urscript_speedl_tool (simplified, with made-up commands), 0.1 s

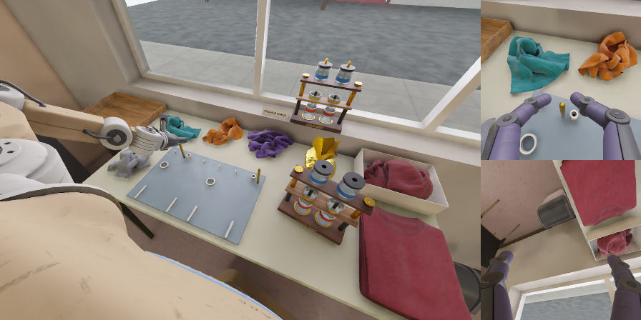R 604 256 20, 32 91 26, -63 0 77, 126, tips 0 -74 146, 0 74 147. L -260 499 564, 5 64 77, 100 0 -7, 25, tips 0 21 146, 0 -21 147. Base. Head 36 48. Camera 627, 0 74 67, 100 0 0

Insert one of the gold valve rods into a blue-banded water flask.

right: speedl(in_tool([0.000, 0.000, 0.000, 0.00, 0.00, 0.00]), a=5)
right: rq_move(0)
right: set_thumb([0.000, 0.000, 0.000])
right: set_index([0.000, 0.000, 0.000])
left: speedl(in_tool([0.000, 0.000, 0.000, 0.00, 0.00, 0.00]), a=5)
left: rq_move(204)
left: set_thumb([0.000, 0.000, 0.000])
left: set_index([0.000, 0.000, 0.000])
set_base([0.000, 0.000, 0.00])
set_head([0.00, 0.00])
